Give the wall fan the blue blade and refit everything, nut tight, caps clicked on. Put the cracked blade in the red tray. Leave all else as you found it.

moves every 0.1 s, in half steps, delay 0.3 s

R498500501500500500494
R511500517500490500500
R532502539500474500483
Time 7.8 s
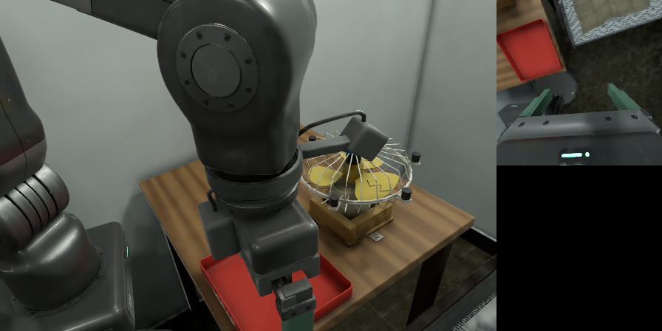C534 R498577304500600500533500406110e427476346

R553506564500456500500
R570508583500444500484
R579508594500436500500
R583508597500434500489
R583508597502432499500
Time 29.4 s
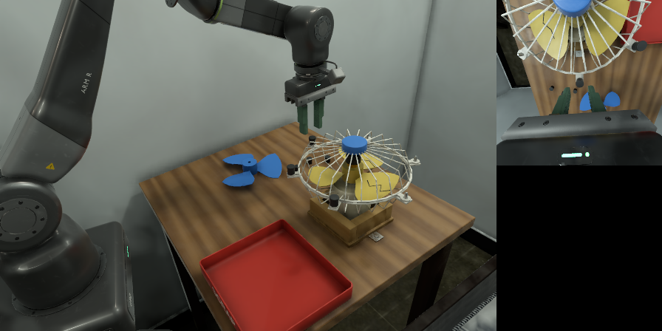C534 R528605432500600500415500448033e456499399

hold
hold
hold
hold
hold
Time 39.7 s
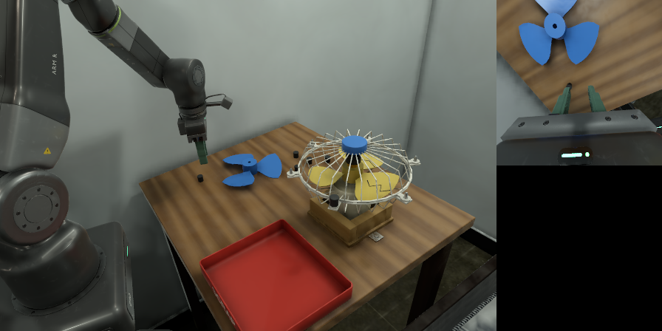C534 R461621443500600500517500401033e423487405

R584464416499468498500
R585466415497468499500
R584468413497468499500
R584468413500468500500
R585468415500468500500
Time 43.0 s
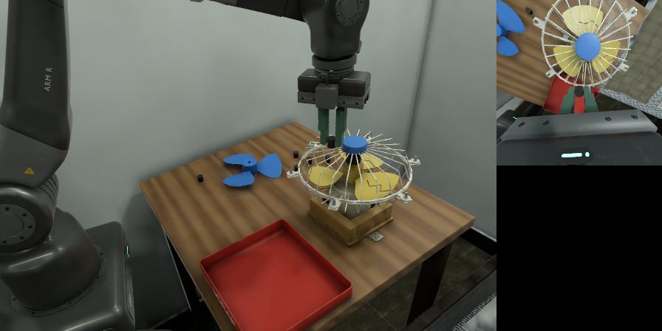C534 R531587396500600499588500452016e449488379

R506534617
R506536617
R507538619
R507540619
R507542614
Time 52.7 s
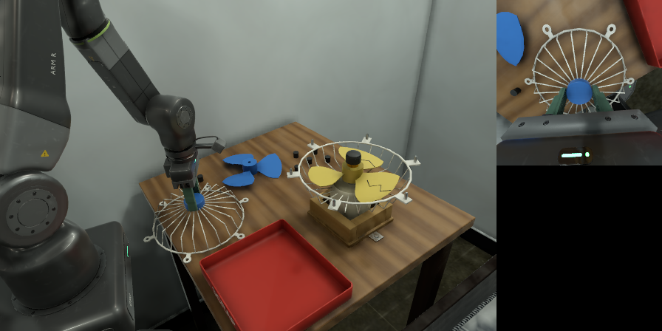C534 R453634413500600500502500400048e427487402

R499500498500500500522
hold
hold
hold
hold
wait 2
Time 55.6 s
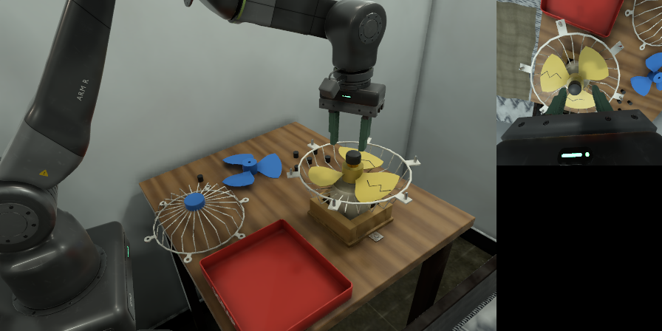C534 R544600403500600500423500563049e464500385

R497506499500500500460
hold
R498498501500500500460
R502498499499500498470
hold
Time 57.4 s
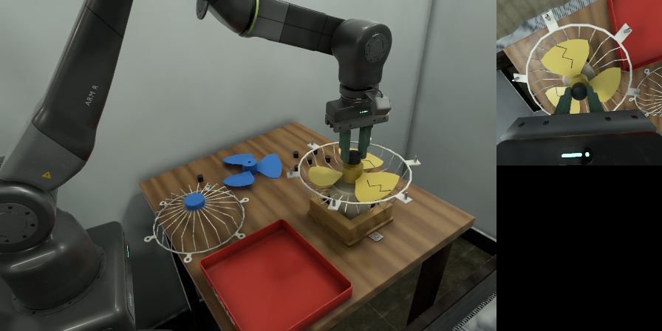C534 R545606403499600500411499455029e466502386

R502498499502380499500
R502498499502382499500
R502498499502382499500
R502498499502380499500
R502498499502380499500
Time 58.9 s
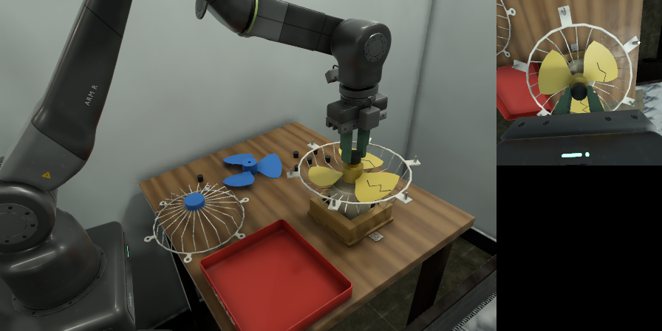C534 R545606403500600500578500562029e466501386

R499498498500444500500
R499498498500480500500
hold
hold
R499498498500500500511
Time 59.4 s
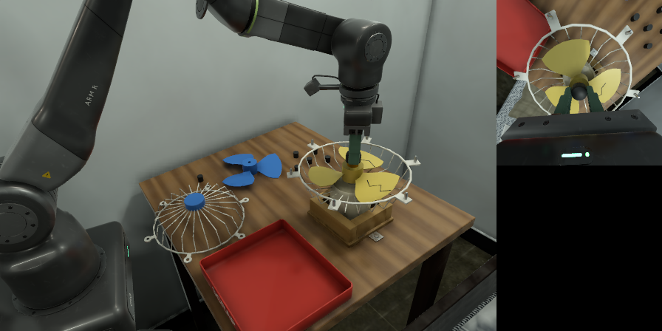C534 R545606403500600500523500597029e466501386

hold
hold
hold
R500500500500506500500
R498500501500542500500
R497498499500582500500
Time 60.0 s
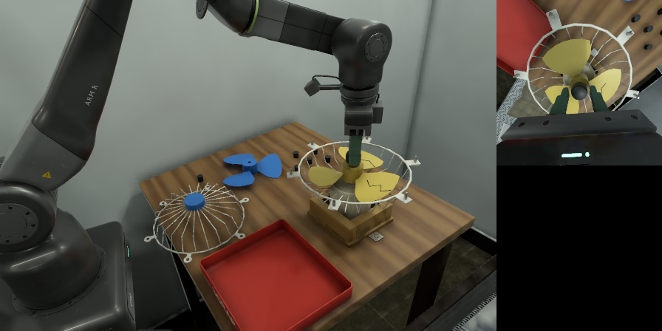C534 R545606403500600500523500597040e466501386

R497498499500606500500
R499498498500614500500
R499498498500618500500
R497498499500618500500
R497498499500618500500
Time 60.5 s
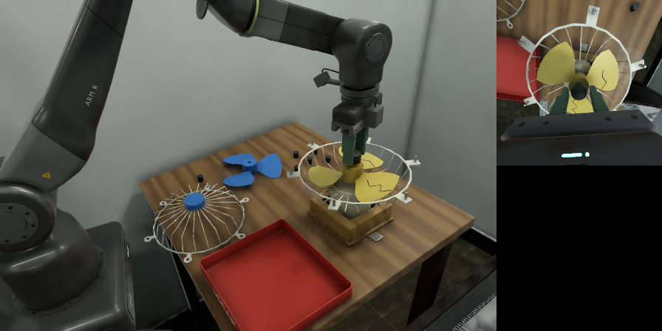C534 R545606403500600500583500556040e466502386

R497498499500618500500
R499498498500618500500
R499498498500618500500
R500500500500618500500
R498500501500618500500
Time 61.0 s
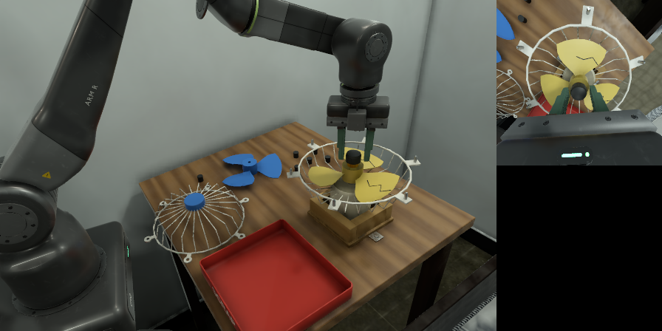C534 R545606403500600500587500450040e466501386

R497498499500618500500
R497498499500618500500
R499498498500618500500
R499498498500618500500
R497498499500618500500
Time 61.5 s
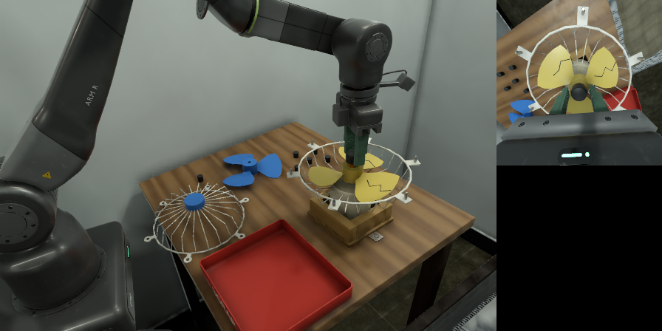C534 R545606403500600500493500400040e466502386

R497498499500618500500
R497498499500618500500
R499498498500618500500
R499498498499618498500
R497500499499616498500
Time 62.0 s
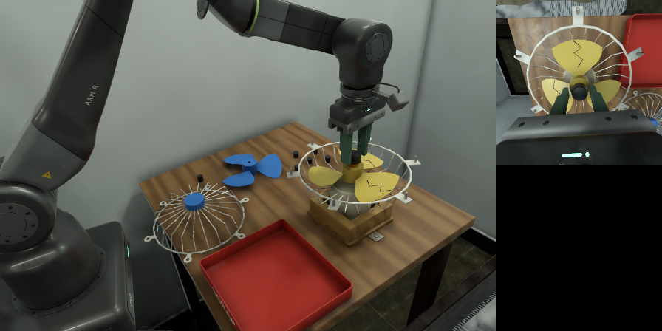C534 R545606403500600500407500462040e466502386

R498498501502608499500
R500498500502592499460
R499498498500556500500
hold
hold
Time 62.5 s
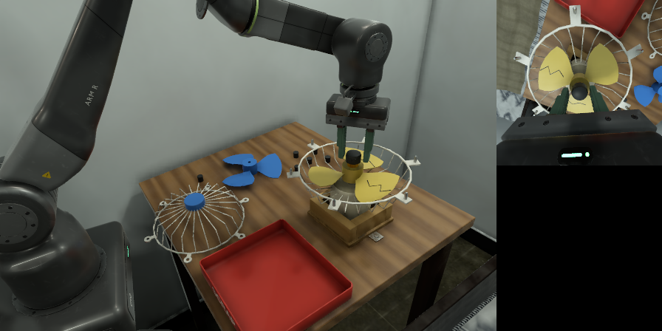C534 R545606403500600500419500559040e466501386

hold
hold
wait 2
R499498498499456498500
R499498498499412498500
R501498497500392500500
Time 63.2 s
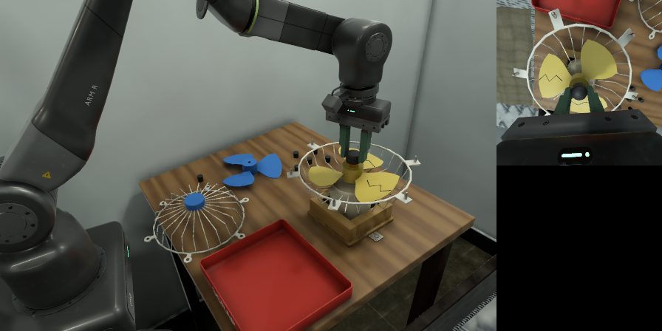C534 R545606403500600500425500566030e466502386

R501498497500386500500
R501498497500382500500
R501496497500382500500
R501496497502382499500
R501496497502380499500
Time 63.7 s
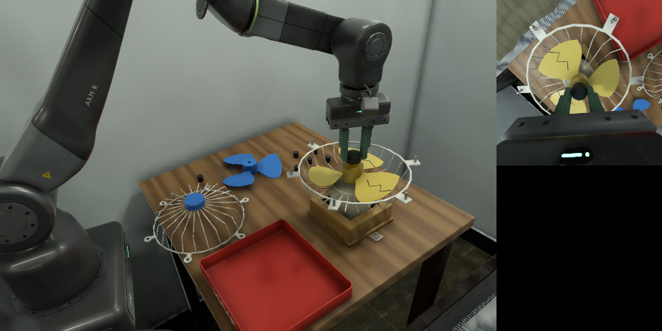C534 R545606403500600500403500475030e466502386

R501496497500380500500
R502496499500382500500
R502496499502382499500
R502496499502382499500
R502496499502382499500
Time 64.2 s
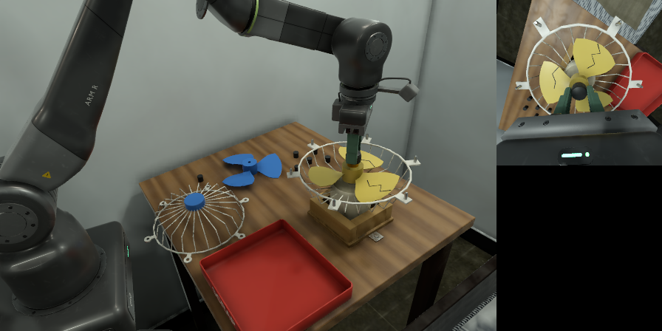C534 R545606403499600500479500402030e466502386

R502494499502382499500
R502494499502380499500
R502494499502380499500
R502494499502382499500
R502494499502382499500
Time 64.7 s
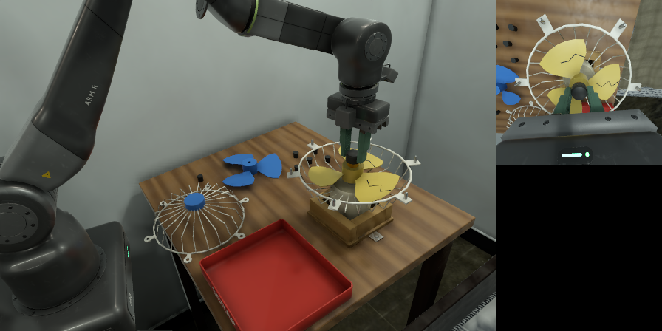C534 R545605403500600499585500448030e466501386

R502494499500382500500
R500494500500382500500
R500494500500380500500
R500492500500382500500
R500492500500392500500
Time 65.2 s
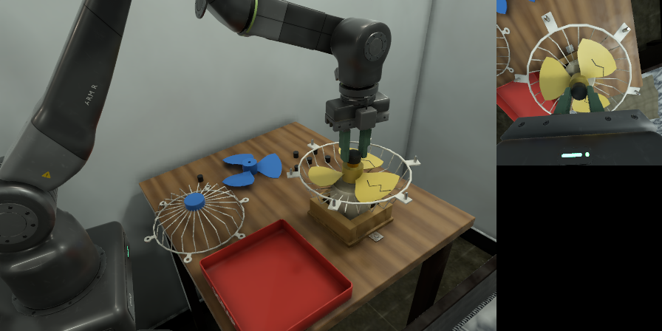C534 R545605403500600500590500543030e466501386

R499492498500408500500
R499492498500444500500
R499492498500480500500
hold
hold
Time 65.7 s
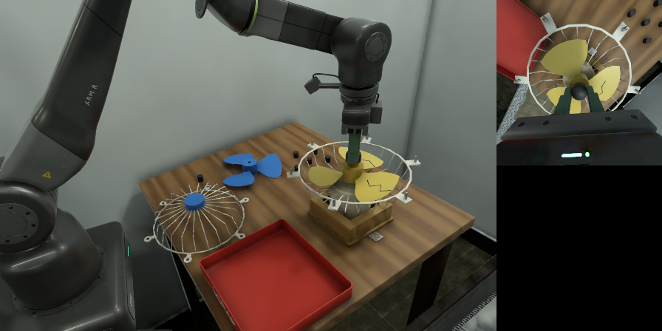C534 R545605403500600500524500597030e466501386

R499492498500500500510
hold
hold
hold
R498502501500508500500
R498502501500544500500
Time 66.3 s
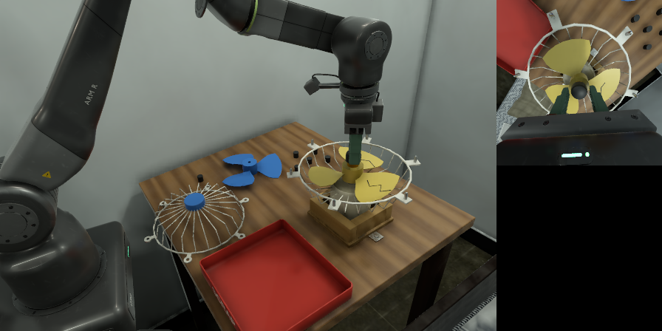C534 R545604403501600500523500597040e465501386

R497500499500582500500
R499500498500604500500
R499500498500614500500
R497500499500618500500
R497498499500618500500
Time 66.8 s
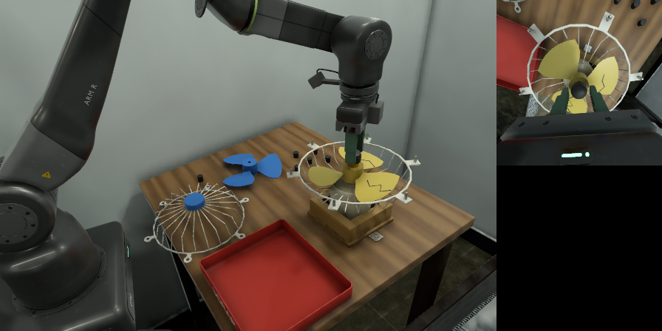C534 R545605403500600500576500565040e466501386

R497498499500618500500
R499500498500618500500
R499500498500618500500
R499498498500618500500
R497498499500618500500
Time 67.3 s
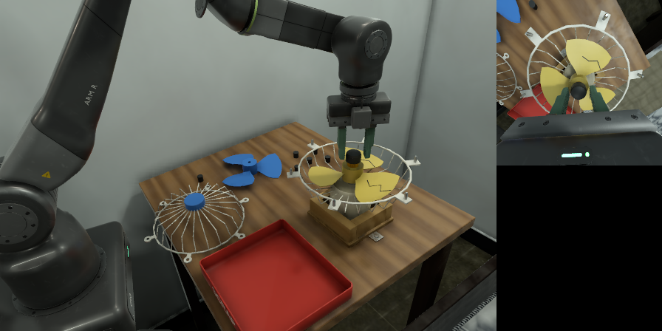C534 R545605403500600500595500470040e466501386

R497500499502618499500
R497500499502618499500
R499498498500618500500
R500498500500618500500
R498500501500618500500
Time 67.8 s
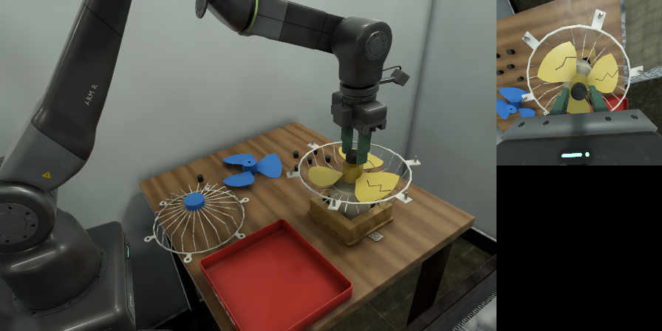C534 R545605403500600500515500401040e466501386

R497500499500618500500
R497498499500616500500
R499498498500618500500
R499498498502618499500
R497500499502618499500
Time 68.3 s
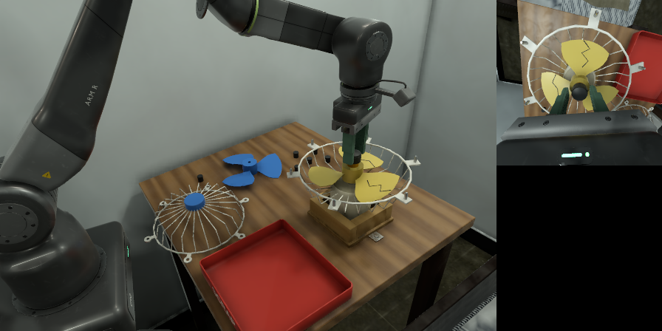C534 R545605403500600500412500452040e466501386

R497500499500616500500
R498500501500608500500
R500498500500592500460
R499498498500556500500
hold
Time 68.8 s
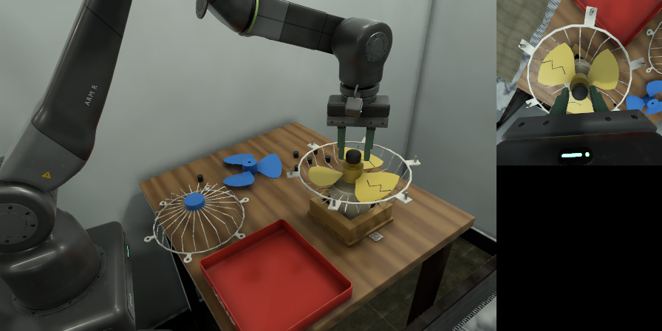C534 R545606403500600500411500545040e466501386

hold
R497498499
hold
hold
hold
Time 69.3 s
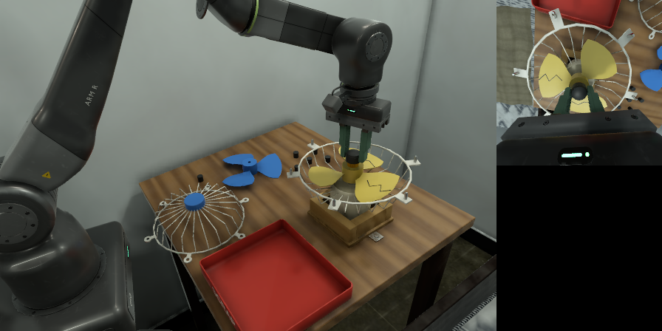C534 R545606403500600501425499566030e466501386

R499498498499458498500
R499498498499414498500
R501498497499392498500
R501498497499384498500
R501498497499382498500
R501496497500382500500
R501496497500382500500
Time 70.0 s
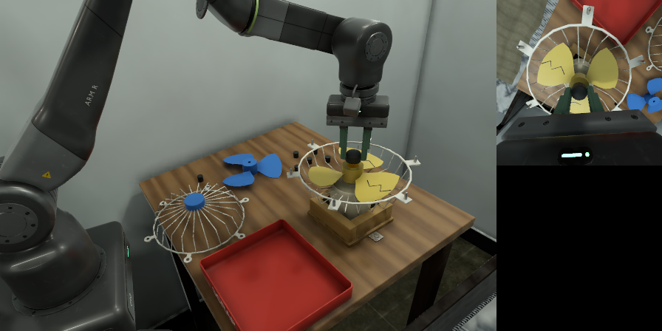C534 R545605404500600500400500497030e466501386

R501496497501382497500
R501496497502382499500
R502496499500380500500
R502496499502380499500
R502496499502382499500
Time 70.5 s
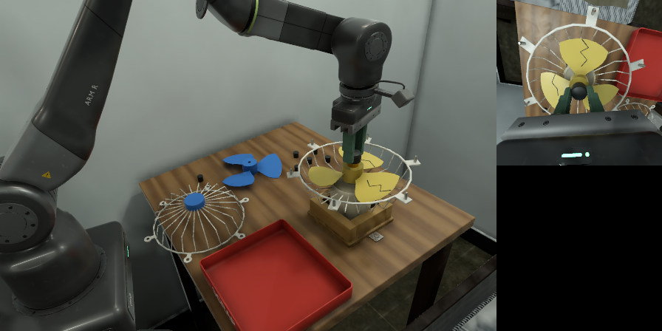C534 R545605403500600500448500414030e466501386

R502496499502382499500
R502494499502382499500
R502494499502382499500
R502494499502382499500
R502494499502380499500
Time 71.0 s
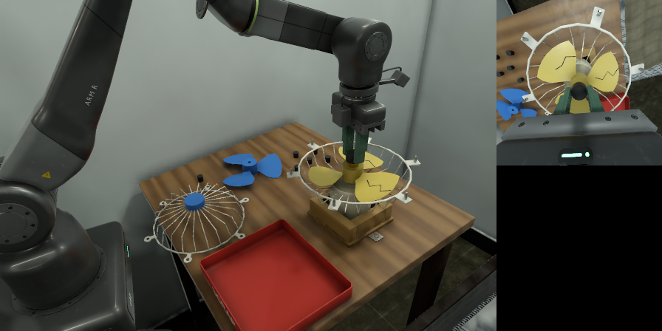C534 R545605403499600499554500416030e466501386

R502494499503380501500
R500494500503382501500
R500494500500382500500
R500494500500382500500
R500492500500384500500
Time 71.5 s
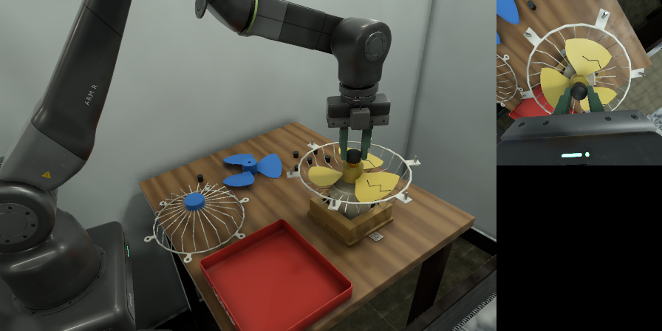C534 R545605403500600500599500512030e466501386

R500492500500392500500
R500492500500406500500
R499492498500444500500
R499492498500480500500
hold
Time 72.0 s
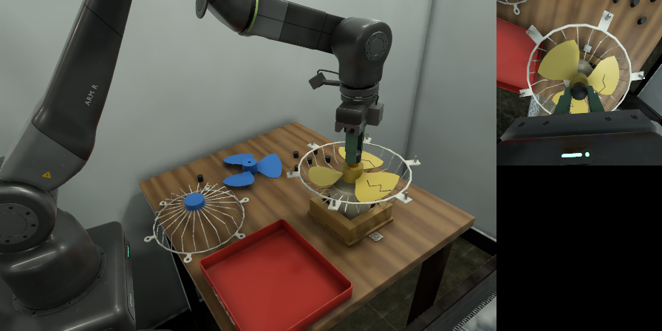C534 R545605403500600500539500592030e466501386

hold
R499492498500500500510
hold
hold
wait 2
R497500499
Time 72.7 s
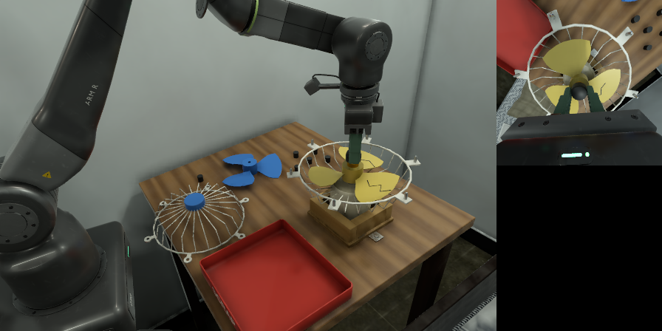C534 R545605403500600500522500597037e466501386

R498502501500508500500
R497502499500544500500
R497500499500582500500
R497500499500604500500
R497500499500614500500
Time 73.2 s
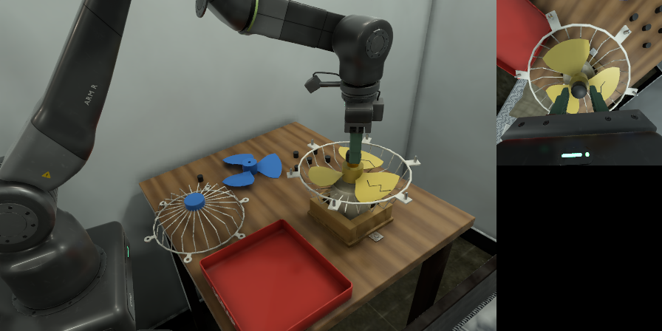C534 R545605403500600500544500590040e466501386

R499498498500618500500
R499498498500618500500
R497500499500618500500
R497500499500618500500
R497498499500618500500
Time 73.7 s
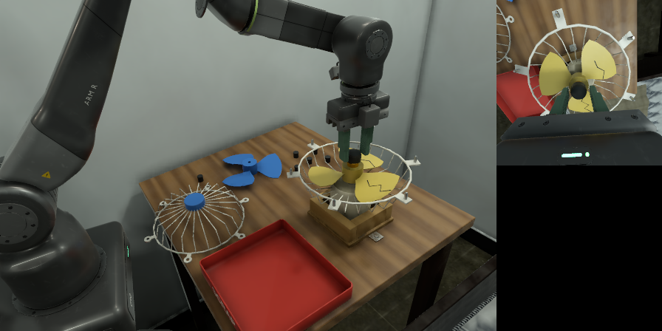C534 R545605403500600500600500504040e466501386

R499498498500618500500
R500498500500618500500
R500500500500618500500
R497500499500618500500
R497498499500618500500
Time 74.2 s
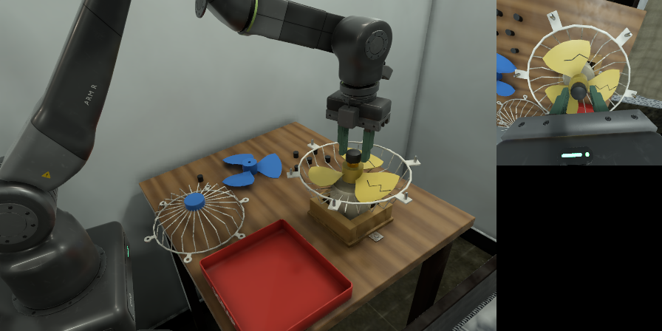C534 R545605403500600500547500412040e466501386

R497498499500618500500
R497498499500618500500
R499500498500618500500
R499500498502618499500
R499500498500618500500
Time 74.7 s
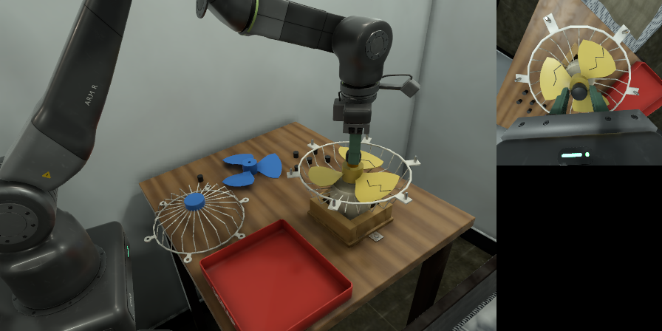C534 R545605403500600500451500413040e466501386

R497498499500618500500
R498498501499618498500
R497498499499616498500
R499498498500608500500
R499498498500592500460
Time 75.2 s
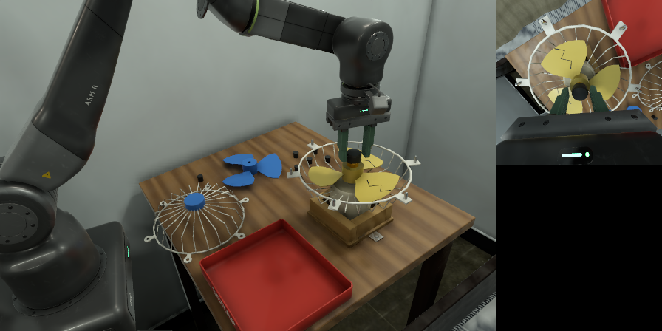C534 R545605403500600500400500506040e466501386

R497500499500556500500
hold
R500498500
hold
hold
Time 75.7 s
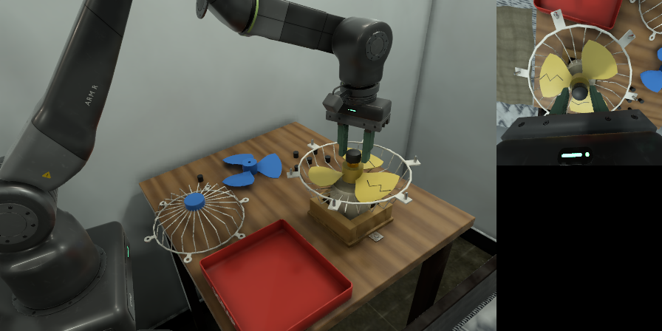C534 R545605403500600500425500566030e466501386

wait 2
R502498499502458499500
R502498499502412499500
R502498499502390499500
R502498499502384499500
R502498499500382500500
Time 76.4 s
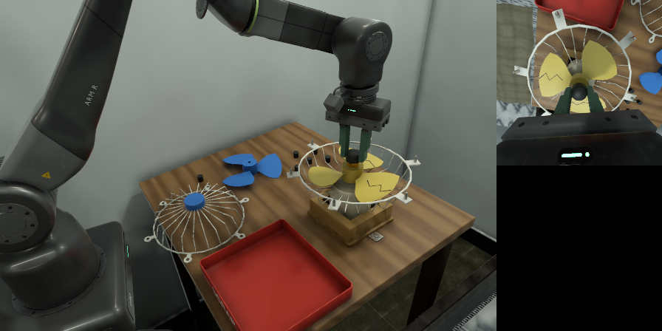C534 R545605403500600500413500549029e466501386

R502496499500380500500
R502496499502380499500
R502496499500380500500
R502496499500380500500
R502496499502380499500
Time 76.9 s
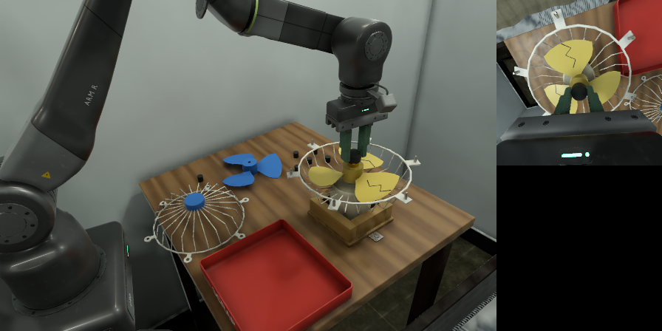C534 R545605403500600500416500445029e466501386

R501496497502380499500
R502496499502380499500
R502496499502380499500
R502494499502380499500
R502494499502380499500
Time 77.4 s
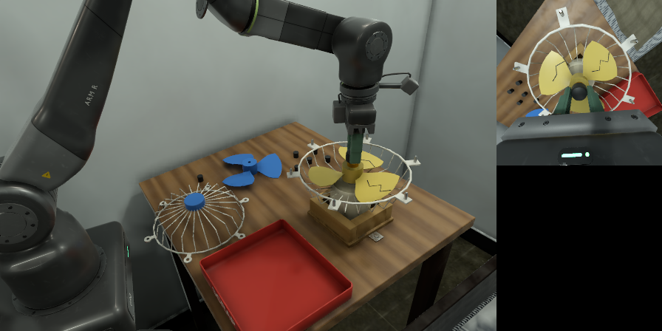C534 R545605403499600500523500403029e466501386

R502494499502378499500
R502494499502378499500
R502494499502380499500
R501494497500380500500
R501494497500380500500
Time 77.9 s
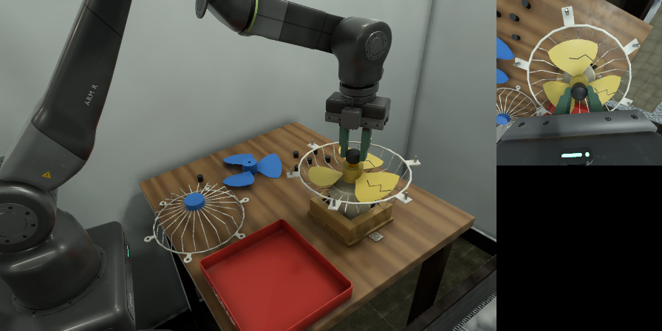C534 R545605403500600500595500467029e466501386

R501494497500380500500
R501492497500382500500
R502492499500390500500
R502492499500404500500
R502492499500442500500
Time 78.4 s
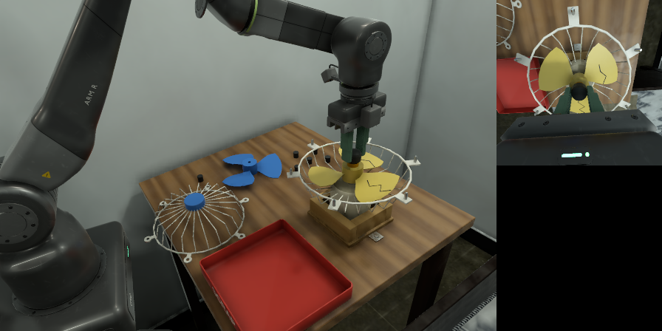C534 R545605403500600500571500570029e466501386

hold
hold
R501492497499498498500
hold
hold
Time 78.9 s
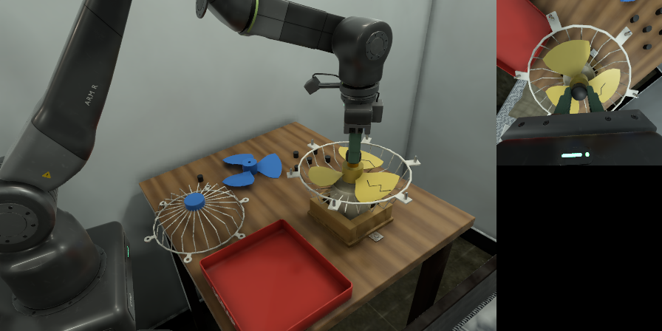C534 R545605403499600500524500597029e466501386

R502492499500498500511
hold
hold
hold
R499498498499508498500
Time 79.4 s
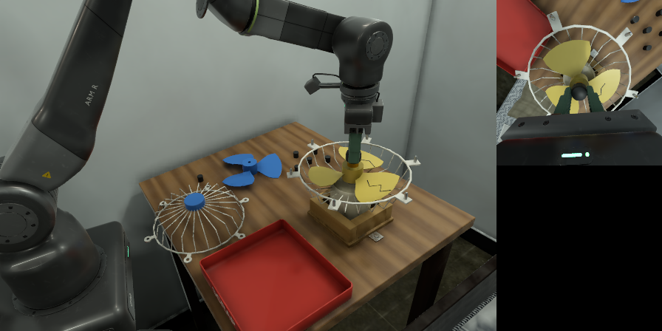C534 R545605403499600500523500597029e466501386

R497500499499544498500
R497500499500582500500
R497500499500604500500
R499500498500614500500
R497498499500616500500
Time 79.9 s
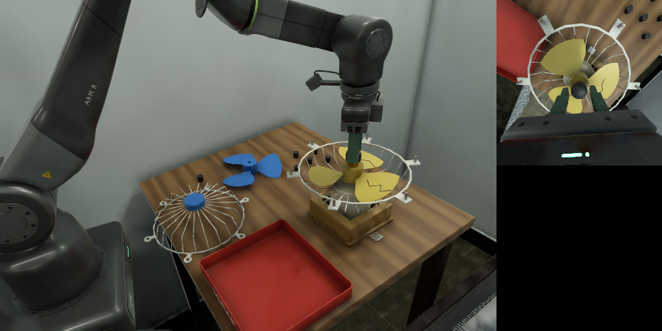C534 R545604403500600500553500585040e466501386

R497498499500618500500
R497498499500618500500
R499500498500618500500
R499500498500618500500
R499498498500618500500
